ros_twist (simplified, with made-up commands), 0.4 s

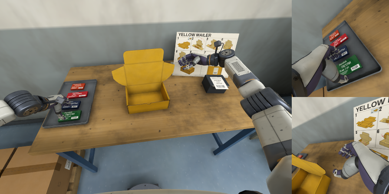R 744 -248 171, -12 86 -50, 99 14 0, 54, tips 15 12 124, 21 81 126, 4 82 125, -12 82 122, -27 84 109. L 497 408 68, 0 0 -100, -99 -14 0, 73, tips 15 -3 124, 21 -91 125, 4 -91 125, -12 -92 122, -28 -93 108. Base. Head -2 49. Camera 128 -3 580, 66 -2 -75, -3 -100 0

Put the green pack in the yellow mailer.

right_twist: {linear: {x: 0.000, y: 0.000, z: 0.000}, angular: {x: 0.00, y: 0.00, z: 0.00}}
right_gripper: {position: 0.054}
right_thumb: {thumb_x: 0.000, thumb_y: 0.000, thumb_z: 0.000}
right_index: {index_x: 0.000, index_y: 0.000, index_z: 0.000}
right_middle: {middle_x: 0.000, middle_y: 0.000, middle_z: 0.000}
right_ring: {ring_x: 0.000, ring_y: 0.000, ring_z: 0.000}
right_little: {little_x: 0.000, little_y: 0.000, little_z: 0.000}
left_twist: {linear: {x: 0.001, y: -0.005, z: -0.112}, angular: {x: 0.00, y: 0.00, z: 0.00}}
left_gripper: {position: 0.073}
left_thumb: {thumb_x: 0.000, thumb_y: 0.000, thumb_z: 0.000}
left_index: {index_x: 0.000, index_y: 0.000, index_z: 0.000}
left_middle: {middle_x: 0.000, middle_y: 0.000, middle_z: 0.000}
left_ring: {ring_x: 0.000, ring_y: 0.000, ring_z: 0.000}
left_little: {little_x: 0.000, little_y: 0.000, little_z: 0.000}
cmd_vel: {linear: {x: 0.000, y: 0.000}, angular: {z: 0.000}}
head: {pan: 0.00, tilt: 0.00}
